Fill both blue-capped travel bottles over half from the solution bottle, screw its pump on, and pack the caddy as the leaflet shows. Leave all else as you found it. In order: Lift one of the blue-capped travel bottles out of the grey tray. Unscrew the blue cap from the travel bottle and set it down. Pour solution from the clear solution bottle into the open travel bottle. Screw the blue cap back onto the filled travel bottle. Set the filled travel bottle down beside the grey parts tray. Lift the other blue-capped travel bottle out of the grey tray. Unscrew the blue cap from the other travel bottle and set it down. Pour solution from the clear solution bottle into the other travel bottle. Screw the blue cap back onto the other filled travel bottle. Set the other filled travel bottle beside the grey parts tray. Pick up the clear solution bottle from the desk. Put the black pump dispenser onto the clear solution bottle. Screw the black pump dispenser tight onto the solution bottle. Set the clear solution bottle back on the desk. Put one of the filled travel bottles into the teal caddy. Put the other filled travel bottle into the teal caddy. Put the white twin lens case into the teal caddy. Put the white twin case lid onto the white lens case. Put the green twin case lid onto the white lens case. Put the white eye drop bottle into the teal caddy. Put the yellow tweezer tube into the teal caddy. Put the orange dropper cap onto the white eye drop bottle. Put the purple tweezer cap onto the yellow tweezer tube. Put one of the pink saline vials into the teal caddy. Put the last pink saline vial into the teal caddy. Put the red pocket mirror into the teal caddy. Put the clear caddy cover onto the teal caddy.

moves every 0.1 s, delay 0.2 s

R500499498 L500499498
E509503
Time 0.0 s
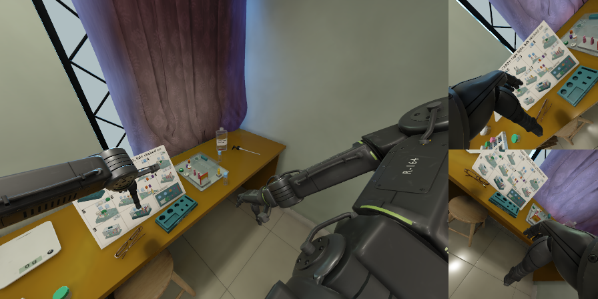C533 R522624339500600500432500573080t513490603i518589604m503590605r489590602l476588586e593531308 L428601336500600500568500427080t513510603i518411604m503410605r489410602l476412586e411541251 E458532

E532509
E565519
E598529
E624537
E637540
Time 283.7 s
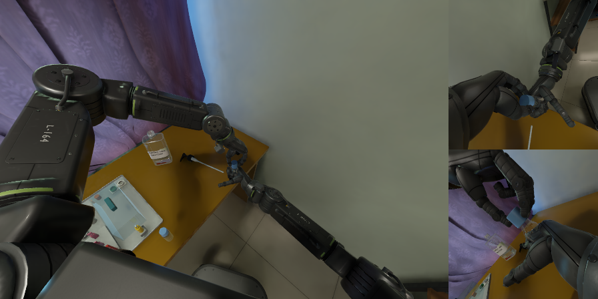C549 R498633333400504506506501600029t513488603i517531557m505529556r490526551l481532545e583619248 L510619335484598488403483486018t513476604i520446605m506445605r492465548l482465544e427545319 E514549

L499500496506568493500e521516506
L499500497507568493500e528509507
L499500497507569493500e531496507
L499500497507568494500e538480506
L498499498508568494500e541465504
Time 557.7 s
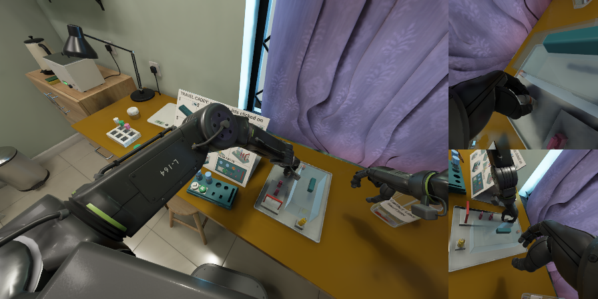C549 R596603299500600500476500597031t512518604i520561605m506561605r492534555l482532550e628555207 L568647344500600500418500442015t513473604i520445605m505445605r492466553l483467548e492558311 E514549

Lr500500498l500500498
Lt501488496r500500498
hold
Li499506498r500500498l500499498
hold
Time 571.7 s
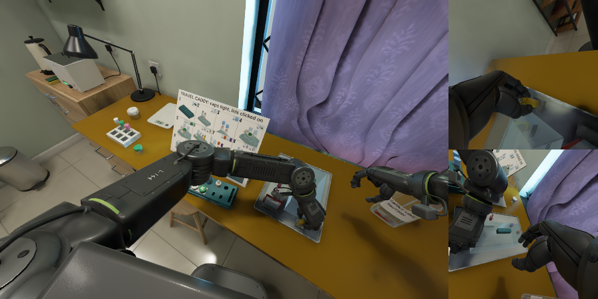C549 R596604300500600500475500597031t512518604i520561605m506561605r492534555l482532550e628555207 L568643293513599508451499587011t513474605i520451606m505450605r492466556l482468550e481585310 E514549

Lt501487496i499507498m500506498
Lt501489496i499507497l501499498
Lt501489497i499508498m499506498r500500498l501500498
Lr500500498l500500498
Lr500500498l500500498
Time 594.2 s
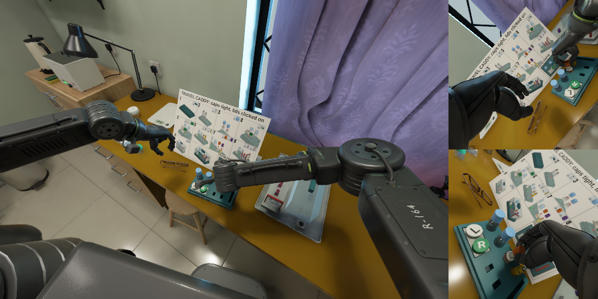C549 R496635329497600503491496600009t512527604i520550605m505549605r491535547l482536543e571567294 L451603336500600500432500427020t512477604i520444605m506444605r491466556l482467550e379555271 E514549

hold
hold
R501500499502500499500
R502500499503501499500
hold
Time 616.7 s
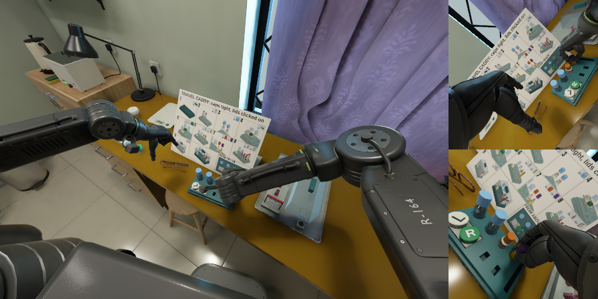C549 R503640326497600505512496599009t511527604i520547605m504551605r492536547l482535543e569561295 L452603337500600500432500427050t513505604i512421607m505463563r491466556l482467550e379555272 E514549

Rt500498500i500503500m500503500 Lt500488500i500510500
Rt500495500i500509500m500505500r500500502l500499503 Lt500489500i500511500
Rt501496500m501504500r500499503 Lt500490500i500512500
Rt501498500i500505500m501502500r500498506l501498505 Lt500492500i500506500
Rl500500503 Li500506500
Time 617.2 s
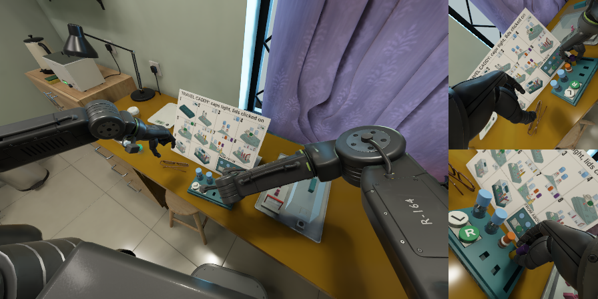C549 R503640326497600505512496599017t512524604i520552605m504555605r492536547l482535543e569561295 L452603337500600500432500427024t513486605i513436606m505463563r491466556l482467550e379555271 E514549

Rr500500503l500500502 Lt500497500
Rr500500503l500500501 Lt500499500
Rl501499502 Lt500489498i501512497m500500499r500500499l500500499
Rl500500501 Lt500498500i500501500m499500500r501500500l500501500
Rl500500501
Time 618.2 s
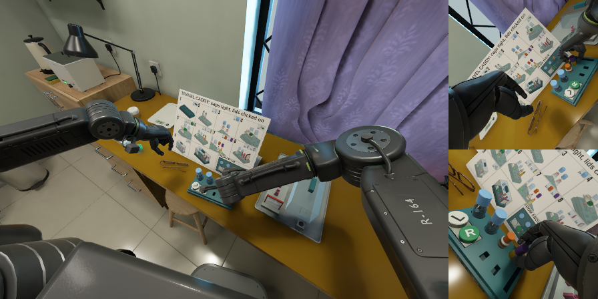C549 R503640326497600505512496599023t512522604i520557605m505557605r492534555l482533549e569561295 L452603337500600500432500427008t513476605i513446606m505463563r492466556l482468550e379555271 E514549

R501493499 L508501498
R501480499 L521504497501499501500
R509468497500499500500 L537509496502498503500
R523464493499497500500e526469494 L551512495503497504500
R540466488499495500500 L562515494503496504500
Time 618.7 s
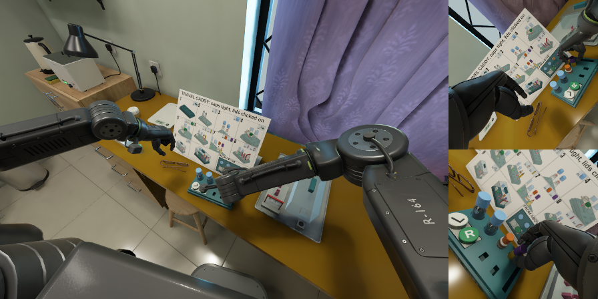C549 R504638326497600505512496599023t512522604i520557605m505557605r492534555l482533549e570560295 L454604336500600500432500427009t513476605i513446606m505463563r491466556l482467550e380554274 E514549

R554473484499494499500 L568516493504496504500
R563478481499493499500e562474469 L571517492504496504500
R567481480499492499500e564475460 L572516492504496504500e568498564
R567481480499492499500e564476452 L572516492504496504500e576502557
R567482480498493499500 L571516492504496504500e581506549
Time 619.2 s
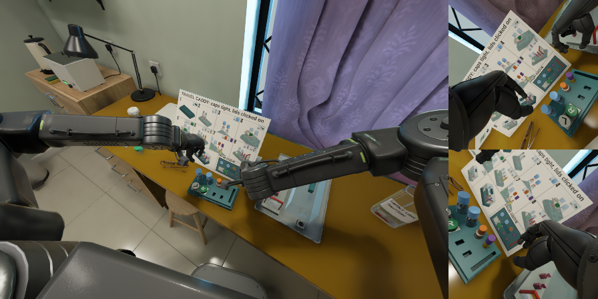C549 R520625321497600504505496600023t512522604i520557605m505557605r492534555l482533549e588547288 L479611335493600504436498423009t513476605i513446606m505463563r491466556l482467550e396550299 E514549

R567482480498493499500e562492433 L571517492504496504500e585509540
R566482479498492499500e561505422 L571517493504496504500e588506529
R567482479499492499500e555515413 L571517493505496504500e589506519
R567482480499493499500e543520410 L571517493505496504500e587511511
R566482480499493499500e530519411 L570517493504496504500e583516501
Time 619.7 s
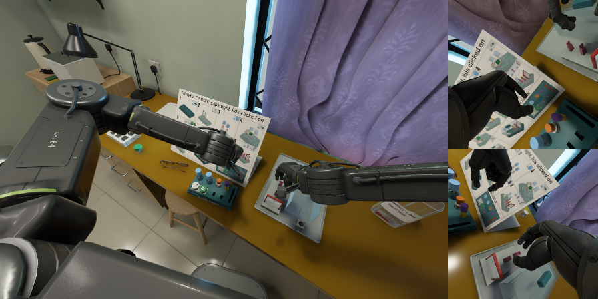C549 R550616313498600502493498600023t512522604i520557605m505557605r492534555l482533549e616541262 L510618332485599508441498419009t513476605i513446606m505463563r491466556l482467550e431551320 E514549

R565482480499493498500e519518415 L569517493504496504500e582519493
R563482481499492499500 L567516494504496503500e578519486
R560483483499493499500 L563515494504497503500e568524481
R552485485499494499500 L553515495504497503500e554528479
R542488488499495499500 L539517496e541530480
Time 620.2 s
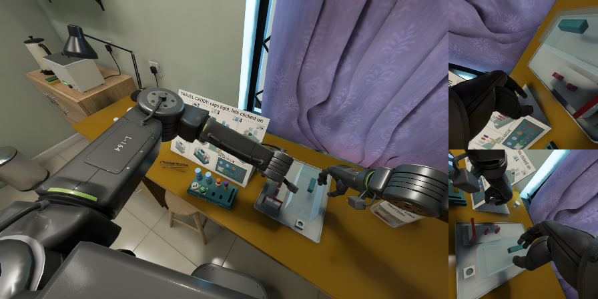C549 R579609305499600501482499598023t512522604i520557605m505557605r492534555l482533549e629550223 L541627330478597512446499416009t513476605i513446606m505463563r491466556l482467550e468558321 E514549

R528491491500496499500 L523515498e523523486
L510509500501499500500
hold
hold
hold
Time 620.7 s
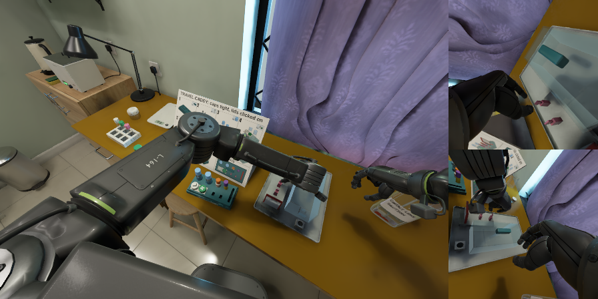C549 R596604300499600501475499597023t512522604i520557605m505557605r492534555l482533549e628555207 L557633329474595515449500414009t513476605i513446606m505463563r491466556l482467550e484567314 E514549

hold
R499499499
L498499500
R498498500 L497499500
hold
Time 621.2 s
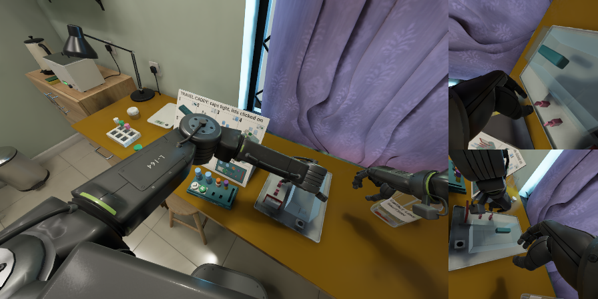C549 R596603300500600500475500597023t512522604i520557605m505557605r492534555l482533549e628555207 L558633329474595515449500414009t513476605i513446606m505463563r491466556l482467550e484568314 E514549

hold
R498499499
hold
hold
hold
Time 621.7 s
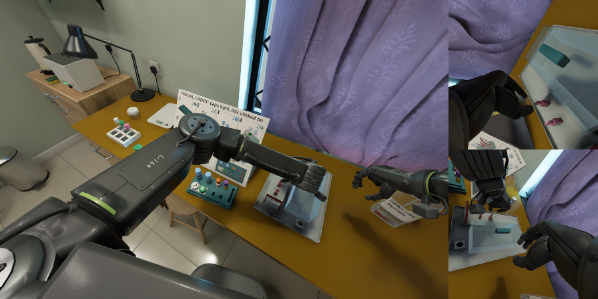C549 R596603300500600500475500597023t512522604i520557605m505557605r492534555l482533549e628555207 L557633329474595515449500414009t513476605i513446606m505463563r491466556l482467550e484568314 E514549

hold
hold
L498508500500501500500e499511498
L497517500e497521496
L497523500e496528494
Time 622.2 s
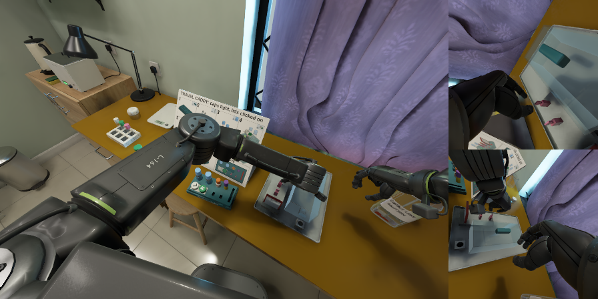C549 R596603300500600500475500597023t512522604i520557605m505557605r492534555l482533549e628555207 L557633329474595515449500414009t513476605i513446606m505463563r491466556l482467550e484568314 E514549

L498524500e497530492
L499522499e498529491
L499520499e499525491
L498513499
hold
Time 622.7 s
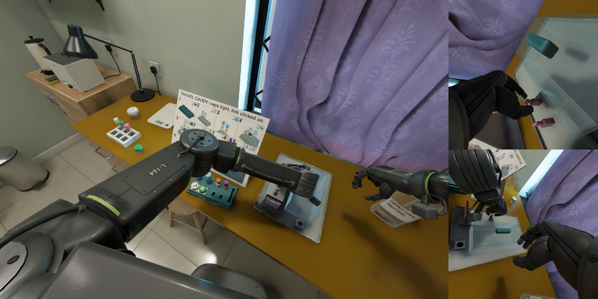C549 R596603300500600500475500597023t512522604i520557605m505557605r492534555l482533549e628555207 L557642329474595515449499414009t513476605i513446606m505463563r491466556l482467550e483579312 E514549

hold
hold
hold
Lt500495500i500505500
Lt500494500i500506500
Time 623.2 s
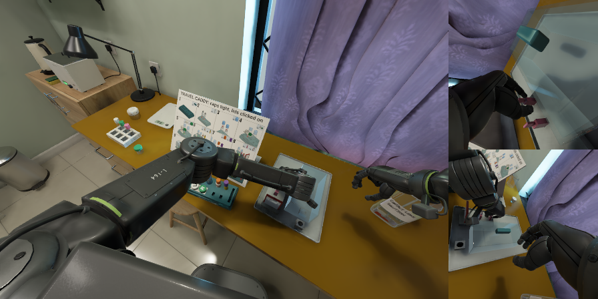C549 R596603300500600500475500597023t512522604i520557605m505557605r492534555l482533549e628555208 L557645329474595515449500414009t513476605i513446606m505463563r491466556l482467550e482582310 E514549

Li501506500
Lt500495500i501506500
Lt500495500i501506500
Lt500498499i500504499
Lt500493497i501509496m500500498r500500499l501500499
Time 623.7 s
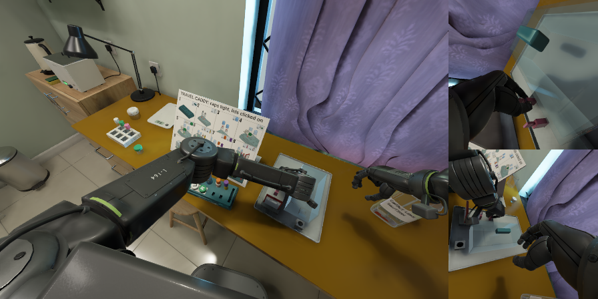C549 R596603300500600500475500597023t512522604i520557605m505557605r492534555l482533549e628555208 L557645329474595515449500414000t513470605i514452606m505463563r491466556l482467550e482582310 E514549

Lt501487495i502512495m500500497r500500497l501500498
Lt502484494i502512494
Lt502483494i502510495m500500497l501500498
Li502511494r500500498l501500498
Lt501486495i502513494m500500497r500500498
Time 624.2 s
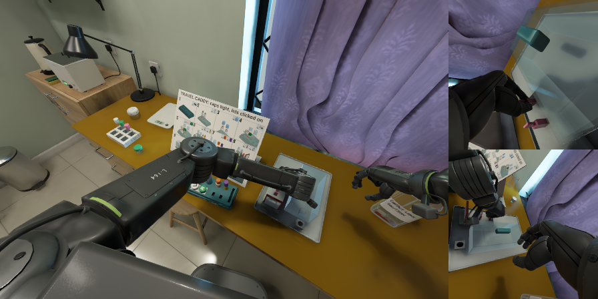C549 R596603300500600500475500597023t512522604i520557605m505557605r492534555l482533549e628555207 L557645329474595515449500414000t513471605i514455606m505463560r491466553l482467548e482582310 E514549

Lt501488495r500500498l500500498
hold
Lt502488496m500500497r500500498l500500498
hold
R498500499 L499490499r500499498l500499498e501492503
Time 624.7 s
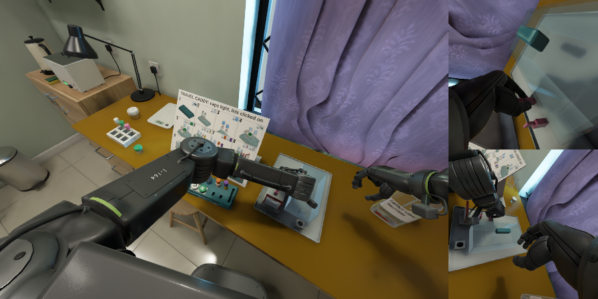C549 R596603300500600500475500597023t512522604i520557605m505557605r492534555l482533549e628555207 L557645329474595515449500414000t513469604i513453605m505463557r492466551l482467546e482582310 E514549

R498500498499501500500 L499476499500501499500m500499498r500499498e501476509
L487467497500510500500e482473518
L469466493500522500500e455477525
L451471489500534500500e429479528
L439477487500540500500e415476524
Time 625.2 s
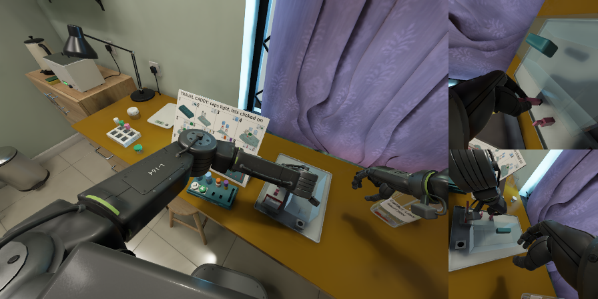C549 R596604300500600500475500597023t512522604i520557605m505557605r492534555l482533549e628555208 L556639329475596516446500416000t513469604i513453605m505462553r492466548l482466543e480577313 E514549

L433482485500543500500e409473515
L431484483499544501500e406470505
L431484483499545501500e408464495
L431484483499545501500e414460485
Re500498502 L433485484499544500500e424452478
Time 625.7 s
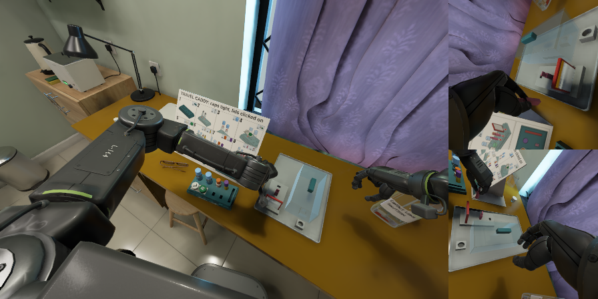C549 R596604300500600499476500597023t512522604i520557605m505557605r492534555l482533549e629555207 L532629324488595528409501460000t513469604i513453605m505462553r492466548l482466543e445566322 E514549

L435485485499542500500e437448473
L445489488499536500500e455453475
R499499499 L459493491499528499500e471465480
L475497495499517499500e485479488
Le494489495
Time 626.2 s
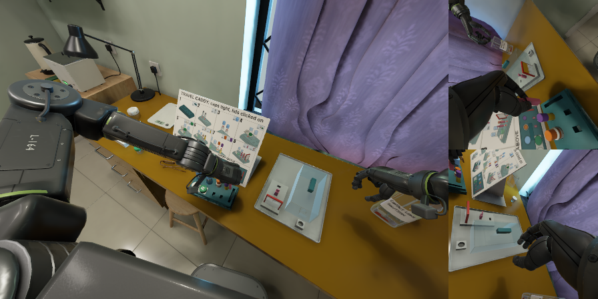C549 R596604300500600499476501597023t512522604i520557605m505557605r492534555l482533549e629555208 L504623318507595530403499524000t513469604i513453605m505462553r492466548l482466543e413547313 E514549

L496500499
hold
hold
hold
L499499499500501500500
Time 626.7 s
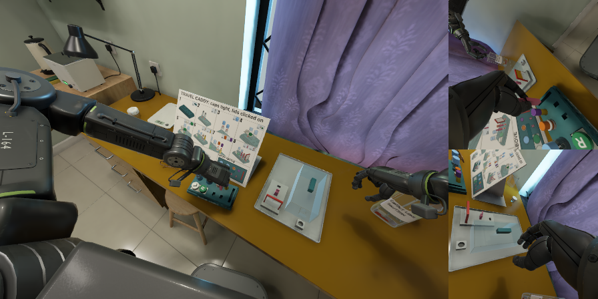C549 R596604300500600499476501597023t512522604i520557605m505557605r492534555l482533549e629555208 L498623316512595528407501538000t513469604i513453605m505462553r492466548l482466543e409542310 E514549

hold
hold
hold
L499509499500501501500e500510502
L498518499501501502500e502518504
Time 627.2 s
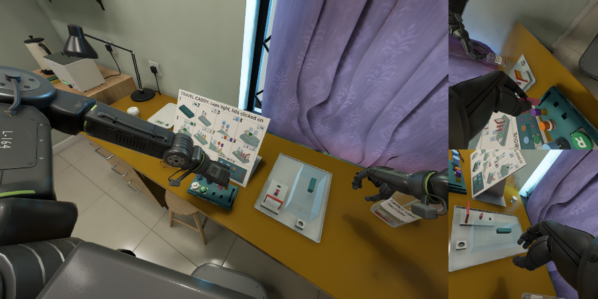C549 R596604300500600499476501597023t512522604i520557605m505557605r492534555l482533549e629555208 L498623316512595527408500538000t513469604i513453605m505462553r492466548l482466543e409541310 E514549

L498527499501501502500e500528504
L499529499e499530503
L499530499e499532502
L499527499e498530499
L499518499e498520499
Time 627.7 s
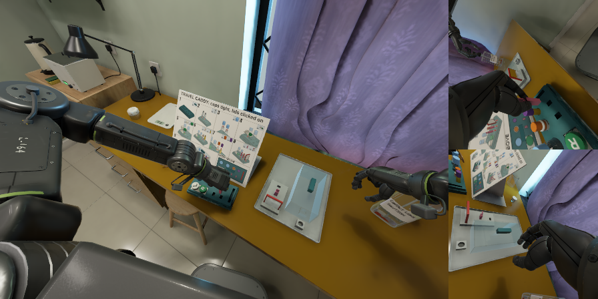C549 R596604300500600499476501597023t512522604i520557605m505557605r492534555l482533549e629555208 L498631316510596528408498540000t513469604i513453605m505462553r492466548l482466543e410549311 E514549

L499508499500500500500e499511499
Le500503500
hold
hold
hold
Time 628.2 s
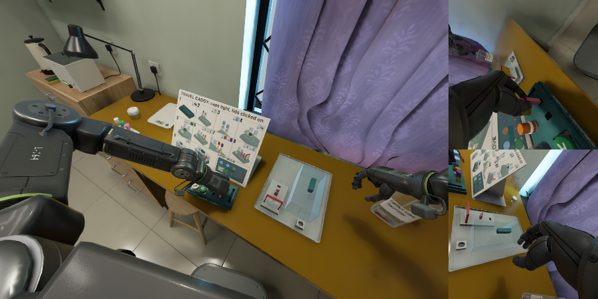C549 R596604300500600499476501597023t512522604i520557605m505557605r492534555l482533549e629555207 L497638316510596528408498540000t513469604i513453605m505462553r492466548l482466543e409557311 E514549

hold
Lr500499499l501501501
hold
hold
Ll501501501
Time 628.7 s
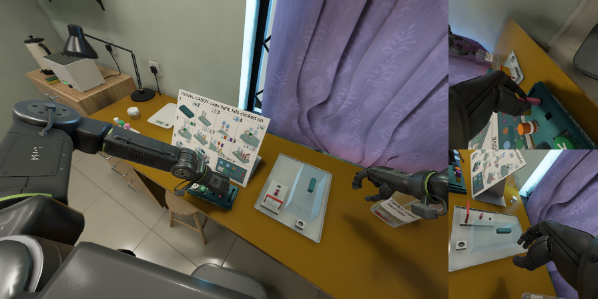C549 R596604300500600499476501597023t512522604i520557605m505557605r492534555l482533549e629555207 L497638316510596528408498540000t513469604i513453605m505462553r492465548l482466543e409557311 E514549

hold
Ll501501501
hold
hold
hold
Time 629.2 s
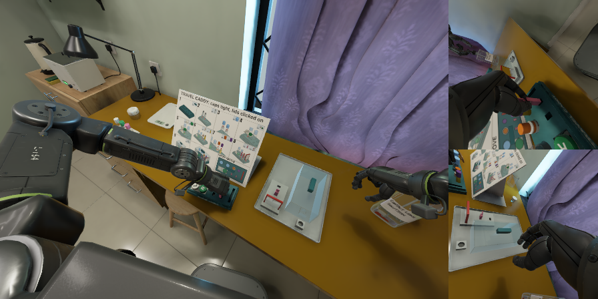C549 R596604300500600499476501597023t512522604i520557605m505557605r492534555l482533549e629555208 L497638316510596528408498540000t513469604i513453605m505462553r492465547l483468545e409557311 E514549

hold
hold
hold
hold
L500500500500499501500
